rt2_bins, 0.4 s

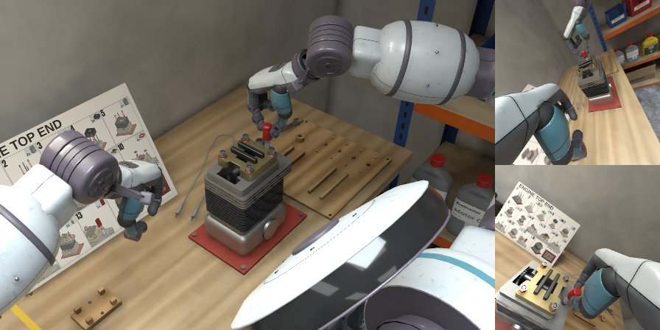R 636 -383 1075, 3 0 -100, 100 8 3, 6, tips 23 40 153, 24 75 155, 9 56 78. L 617 -43 1047, 1 0 -100, -49 87 0, 12, tips 24 -35 134, 26 -81 136, 9 -54 93. Base. Camera -30 322 1786, 55 -53 -65, -70 -71 -1

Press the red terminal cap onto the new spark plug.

0 128 128 120 128 128 128 255 128 128 128 128 128 128 128 128 128 128 128 128 128 128 128 229 128 128 128 128 128 128 128 128 128 128 128 128
